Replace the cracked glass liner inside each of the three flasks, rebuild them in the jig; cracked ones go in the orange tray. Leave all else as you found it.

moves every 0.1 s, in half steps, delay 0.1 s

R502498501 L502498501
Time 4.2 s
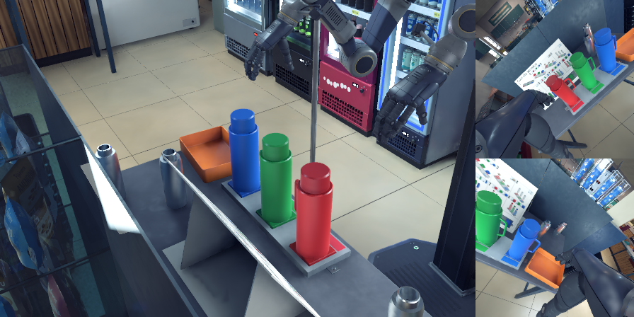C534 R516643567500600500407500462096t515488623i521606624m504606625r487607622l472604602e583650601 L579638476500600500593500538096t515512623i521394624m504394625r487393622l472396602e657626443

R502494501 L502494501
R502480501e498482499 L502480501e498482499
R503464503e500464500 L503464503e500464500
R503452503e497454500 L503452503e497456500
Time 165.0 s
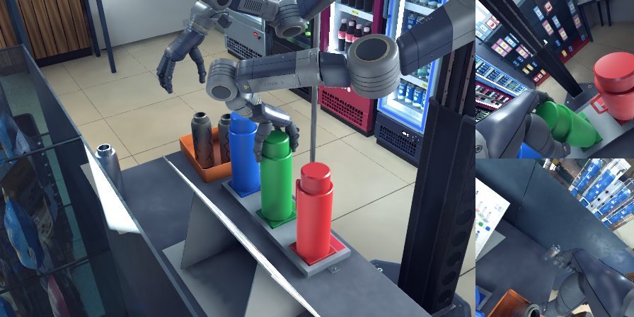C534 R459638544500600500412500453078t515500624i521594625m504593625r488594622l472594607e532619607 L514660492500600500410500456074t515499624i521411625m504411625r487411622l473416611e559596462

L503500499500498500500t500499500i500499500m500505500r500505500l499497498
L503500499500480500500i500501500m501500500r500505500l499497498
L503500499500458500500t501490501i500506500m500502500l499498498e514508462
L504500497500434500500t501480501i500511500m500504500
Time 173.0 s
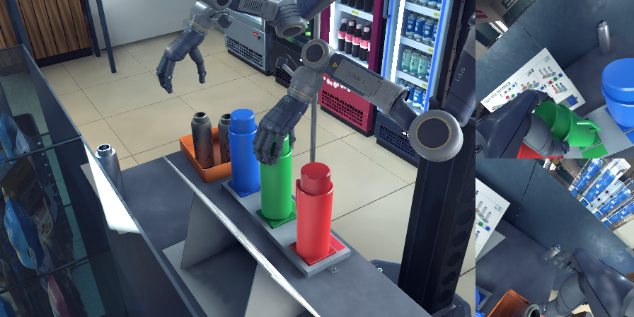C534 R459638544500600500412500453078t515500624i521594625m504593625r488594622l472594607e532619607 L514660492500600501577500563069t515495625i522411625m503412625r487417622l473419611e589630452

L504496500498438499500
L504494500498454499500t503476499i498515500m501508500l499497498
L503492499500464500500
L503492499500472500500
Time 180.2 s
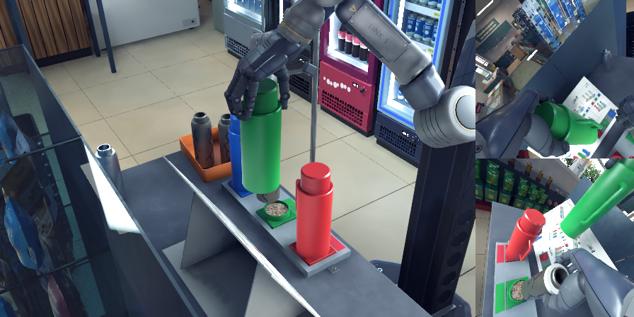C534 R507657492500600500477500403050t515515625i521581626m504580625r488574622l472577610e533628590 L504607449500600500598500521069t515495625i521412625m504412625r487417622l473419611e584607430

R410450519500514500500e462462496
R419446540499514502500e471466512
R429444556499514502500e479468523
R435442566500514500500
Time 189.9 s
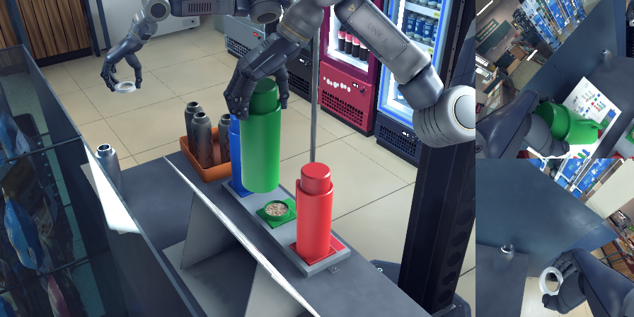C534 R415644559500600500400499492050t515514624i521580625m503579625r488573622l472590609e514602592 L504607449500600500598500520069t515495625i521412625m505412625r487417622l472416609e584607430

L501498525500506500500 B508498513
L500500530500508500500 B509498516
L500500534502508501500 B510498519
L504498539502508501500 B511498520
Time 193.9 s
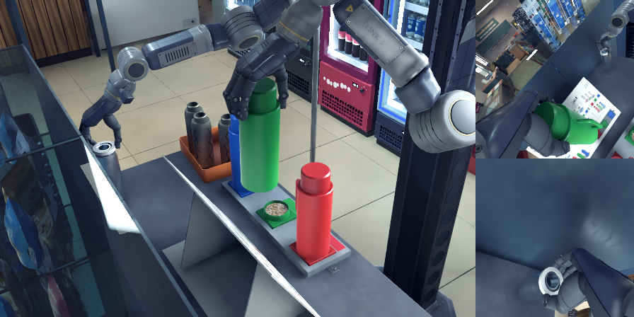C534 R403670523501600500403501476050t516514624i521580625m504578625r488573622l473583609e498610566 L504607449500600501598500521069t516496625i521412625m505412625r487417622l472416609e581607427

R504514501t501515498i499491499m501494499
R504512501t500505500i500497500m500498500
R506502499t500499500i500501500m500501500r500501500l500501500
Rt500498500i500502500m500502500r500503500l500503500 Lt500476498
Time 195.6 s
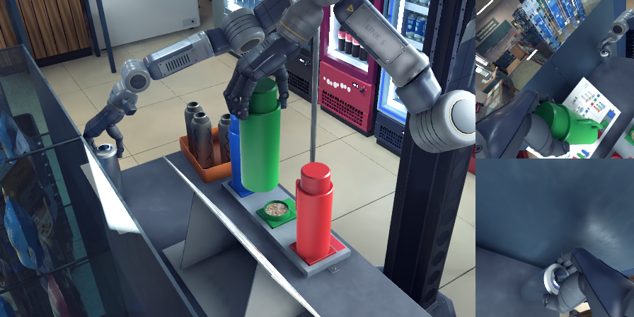C534 R403678523500600500403500475050t515514624i521581625m504580625r488575622l472576609e498611562 L504607449500600501598500521069t515496625i521412625m505412625r487417622l472416609e581607427

R517440497500484500500e500498534
R532422493500478500500e503500547
R558426485500472500500
R582440478500470500500
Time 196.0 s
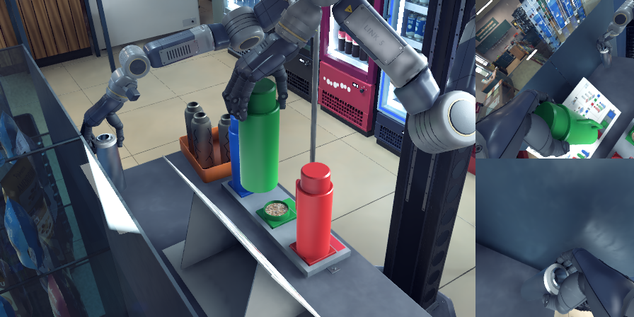C534 R406667522500600500407500464050t515515624i521581625m504580625r488575622l472576609e499612570 L504607449500600501598500521069t515496625i521412625m505412625r487417622l472416609e581607427

R595460475500470500500
R599474472500470500500
R601480472500470500500
R601480472501470498500e532526523
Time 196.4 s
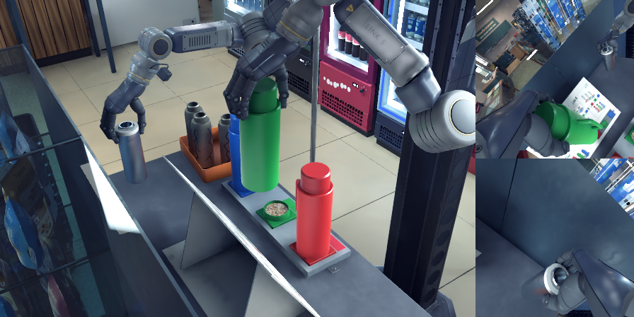C534 R425658517499600500417499444050t515515624i521581625m504580625r488575622l472576609e507620580 L504607449500600501598500521069t515496625i521412625m505412625r487417622l472416609e581607427

R601480472501470498500e529520521
R603480473500470497500e528520515
R604480472500470497500e527520510
R603480470500470500500e524518508
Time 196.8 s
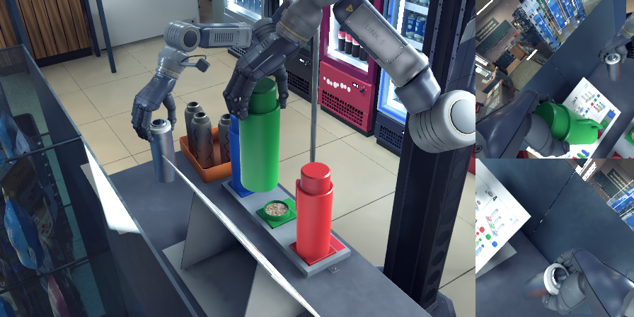C534 R446654511500600500432500427050t515515624i521581625m504580625r488575622l472576609e515626585 L504607449500600501598500521069t515496625i521412625m505412625r487417622l472416609e581607427

R601482472500470500500e522514504
R601482472501468498500e519512501
R601480472501468498500e516510499
R601480472500470497500e512510497
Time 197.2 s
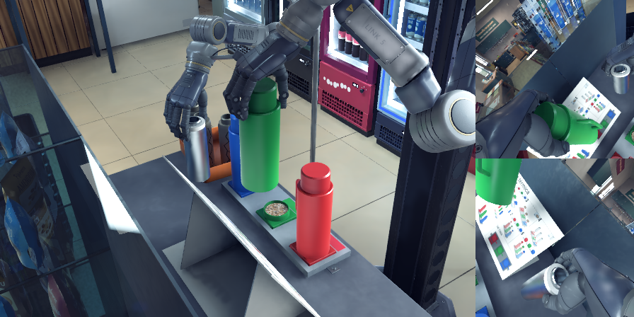C534 R468650505499600500451500413050t515515624i521581625m504580625r488575622l472576609e521630586 L504607449500600501598500521069t515496625i521412625m505412625r487417622l472416609e581607427

R601480472501470498500e508508496
R601480472500470500500e505506494
R601482472500470500500e501506491
R599488472501472498500e501506488
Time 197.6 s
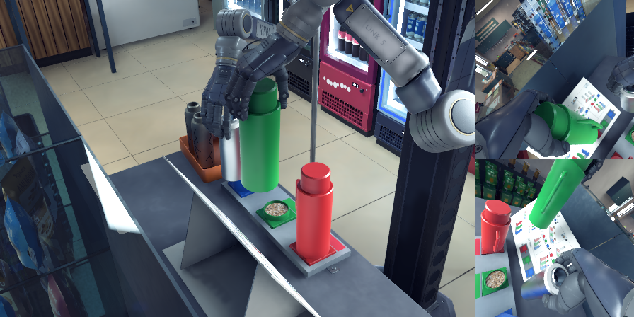C534 R490646499499600500472500404050t515515624i521581625m504580625r488575622l472576609e524632585 L504607449500600501598500521069t515496625i521412625m505412625r487417622l472416609e581607427

R592512475501472498500e514514491
R582538478498470499500e532522493
R557560486498472499500e542522500
R532572493500474500500
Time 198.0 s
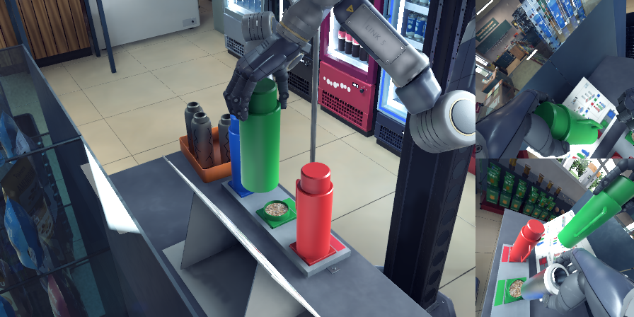C534 R510649493500600500494500400050t515515624i521581625m504580625r488575622l472576609e529635583 L504607449500600501598500521069t515496625i521412625m505412625r487417622l472416609e581607427

R514562498500480500500
R504542501500488500500
R502520501
hold
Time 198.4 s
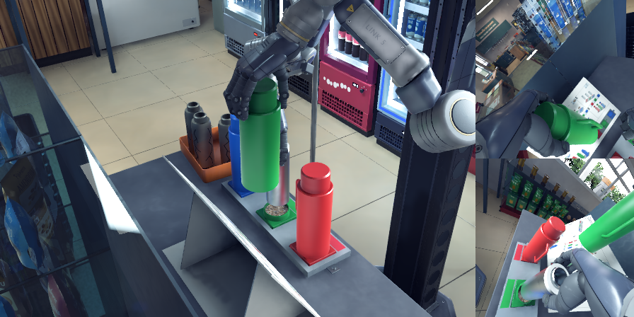C534 R514662492500600500510500400050t515515624i521581625m504580625r488575622l472576609e535638584 L504607449500600501598500521069t515496625i521412625m505412625r487417622l472416609e581607427

hold
hold
R503498502
R503500502
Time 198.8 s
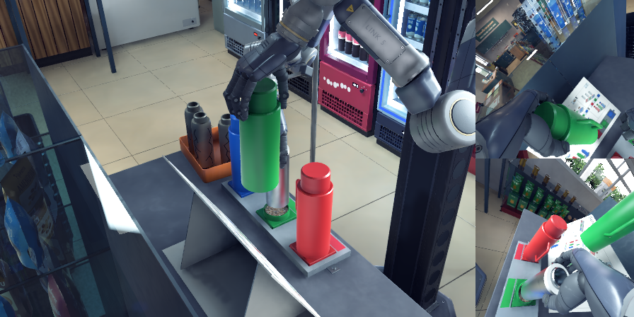C534 R514663492500600500510500400050t515515624i521581625m504580625r488575622l472576609e536638584 L504607449500600501598500521069t515496625i521412625m505412625r487417622l472416609e581607427

R502508501
R499516502
R499518502
R502516501
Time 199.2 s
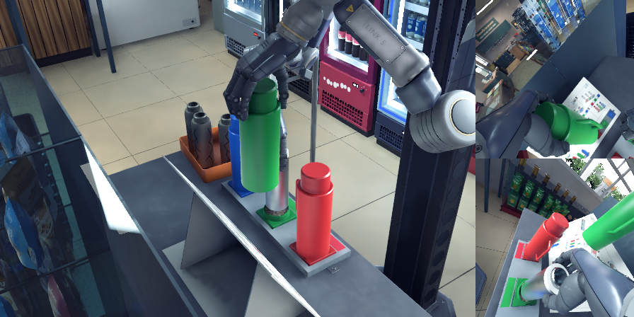C534 R514666492500600500510500400050t515515624i521581625m504580625r488575622l472576609e537639585 L504607449500600501598500521069t515496625i521412625m505412625r487417622l472416609e581607427

R502516501
R502514501
hold
Lt499476498
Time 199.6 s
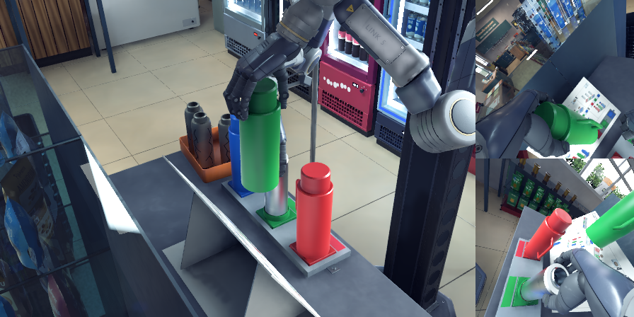C534 R514669492500600500510500400050t515515624i521581625m504580625r488575622l472576609e539640585 L504607449500600501598500521069t515496625i521412625m505412625r487417622l472416609e581607427

hold
hold
hold
R503500502
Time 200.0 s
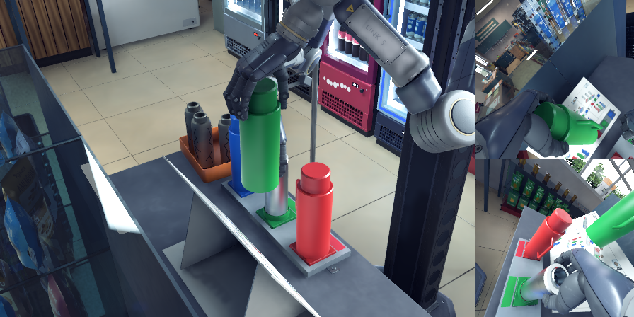C534 R514669492500600500510500400050t515515624i521581625m504580625r488575622l472576609e539640585 L504607449500600501598500521069t514496625i521412625m505412625r487417622l472416609e581607427

R502502501
R502502501
Lt502476498
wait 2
R502502501500498500500t501511499i500494500m500496500 Lt502478499i498514500
Rt500501500i500500501m500499500 Lt502480499i498513500m501507499
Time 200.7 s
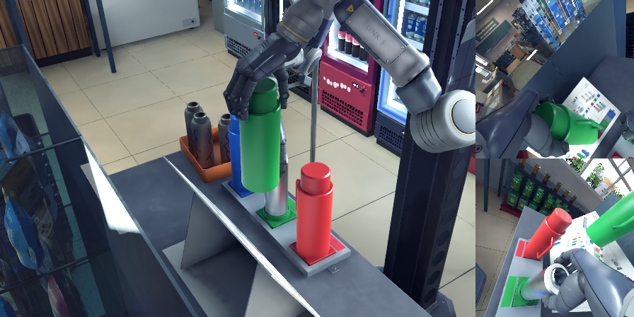C534 R514669492500600500510500400050t515515624i521581625m504580625r488575622l472576609e539640585 L504607449500600501598500521069t514496624i521412625m505412625r487417622l472416609e581607427

Rt500499500i500502500m500502500r500502500l500502500 Lt501481499i498512500
R503500502t500497500i500502500m500503500r500503500l500503500 Lt501482499
R503488502500506500500t500497500i500503500m500504500r500505500l500505500
R502468501500512500500t500499500i500500499m500501500r500501500l500501500 Lt500482500i499511500m501506500
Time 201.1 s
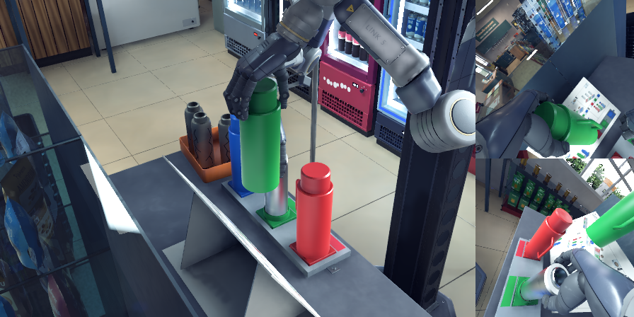C534 R513669492500600500511500401055t515512624i521583625m503582625r488576622l472578609e539639585 L504607449500600501598500521069t515496624i521412625m504412625r487417622l472416609e581607427

R502444501500520500500t500491500i500508500m500508500r500513500l500511500
R500424503500526500500t500489500i500509500m500510500r500516500l500513499
R493414510500530500500
R483416520500534500500r500506499l500506498
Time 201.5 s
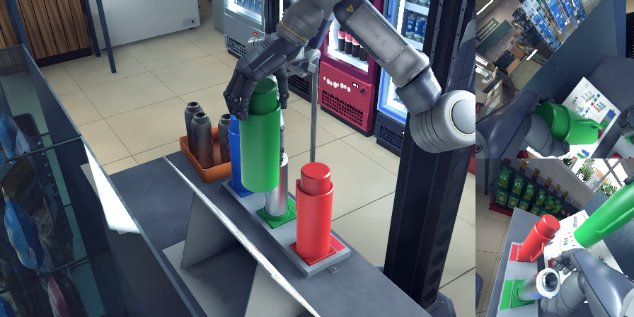C534 R513658492500600500496500400070t515505624i521590625m503589625r488588622l472589609e537639583 L504607449500600501598500521069t515496625i521412625m504412625r487417622l472416609e581607427

R468430534500534500500e464482506
R452448547500534500500l500502499 Lt500483499
R441470558500534500500
R437486563500532500500m501500500
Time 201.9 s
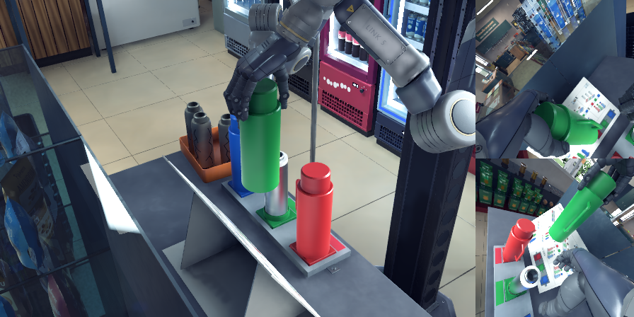C534 R506643499500600500470500404078t515500624i521593625m503593625r488594621l472595607e531636584 L504607449500600501598500521069t515496625i521412625m504412625r487417622l472416609e581607427

R434494564500532500500
R434494564502534501500 L505498504
R434494564502534501500e502492518 L509498519
R436494562500534500500e498490520 L511500540500502500500
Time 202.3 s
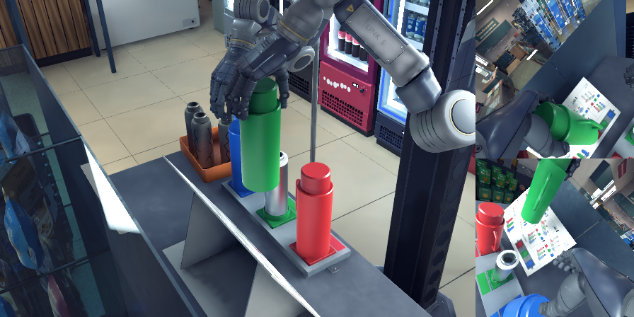C534 R491640513500600500447500415078t515500624i521593625m504593625r488594621l473592608e535637588 L504607450500600501598500521069t515496624i521412625m504412625r487417622l472416609e581607427

R434494564500534500500 L518500567497504500500t501483500
R436494565502532501500 L523500591497504500500
R436494565502534501500 L527502603500504500500
R436494562500534500500 L528502604501504498500
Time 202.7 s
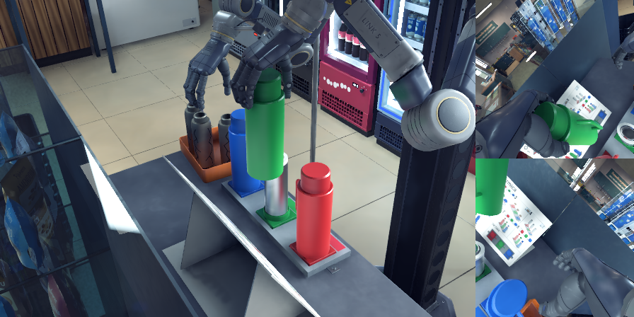C534 R476639527500600500427500432078t515500624i521593625m504593625r488594621l473592608e534635592 L507607463500600499598500519069t515496624i521412625m504412626r487417622l472416609e578608431

R439494557500530500500e484484516 L526502600501504498500
R445494552502528501500e484484516 L523500591500504500500
R459494540500522503500e489490509 L521500570
R478496524499514502500 L517500544502502501500
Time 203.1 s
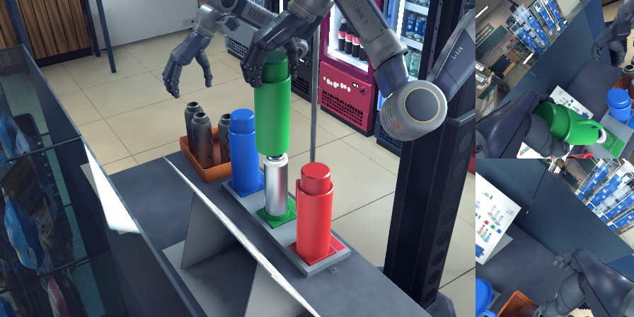C534 R461638540501600500413500451078t515500624i521593625m504593625r488594621l473592608e531632595 L512608486500600500599500516069t515496624i521412625m504412626r487417622l472416609e570608440

R492496511 L510498520
R502498501502502501500
hold
hold
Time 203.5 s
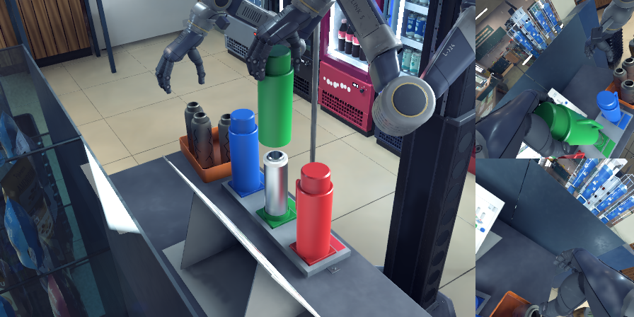C534 R458638544500600500410500457078t515500624i521593625m504593625r488594621l473592608e531631595 L514608492500600500599500515069t515496624i521412625m504412626r487417622l472416609e568608443

R503498500
hold
L504502498
L506510492500496500500
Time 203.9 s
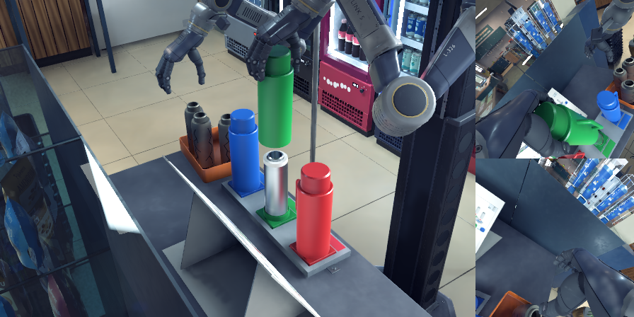C534 R458638543500600500410500457078t515500624i521593625m504593625r488594621l473592608e531631595 L514608492500600500599500515069t515496624i521412625m504412626r487417622l472416609e568608443

L507522487500490500500
L507538487500482500500e516520494
L509554491500476500500
L508568496500470500500
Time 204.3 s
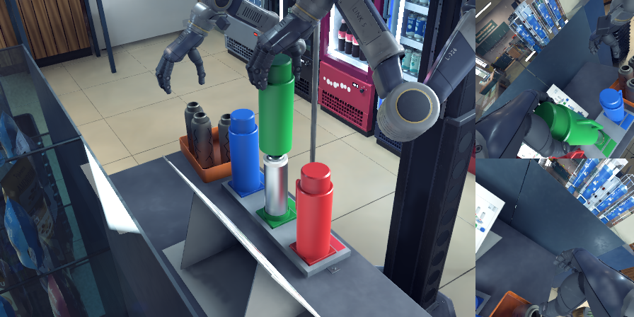C534 R458638543500600500410500457078t515500624i521593625m504593625r488594621l473592608e531631595 L514614490500600500597500522069t515496624i521412625m504412626r487417622l472416609e571611442

L507574500500468500500
L506576502500468500500
L506578502500466500500
L506578502499466502500e520530520
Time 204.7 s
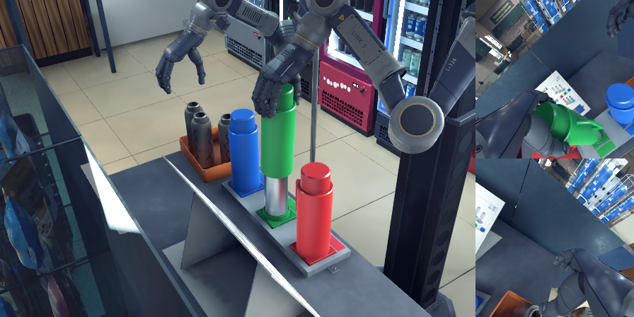C534 R458638544500600500410500457078t515500624i521593625m504593625r488594621l473592608e531631595 L515630489500600500589500545069t515496624i521412625m504412626r487417622l472416609e576620446

L506576502499466502500e519526518
L507576500500466500500e518526523
L506570502500470500500
L506556502500476500500
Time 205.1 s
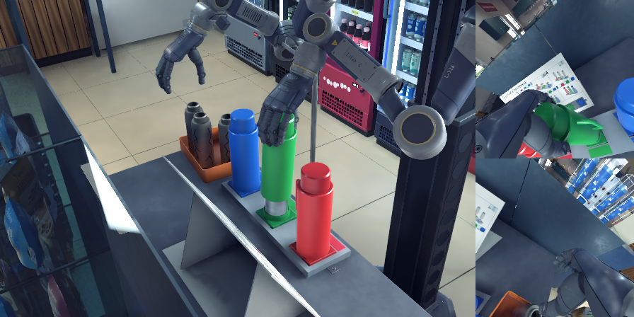C534 R458638543500600500410500457078t515500624i521593625m504593625r488594621l473592608e531631595 L516648490500600500574500567069t515496624i521412625m504412626r487417622l472416609e581627450

L506538502500484500500
L504524501500490500500
L503514500500492500500
L504510498500494500500
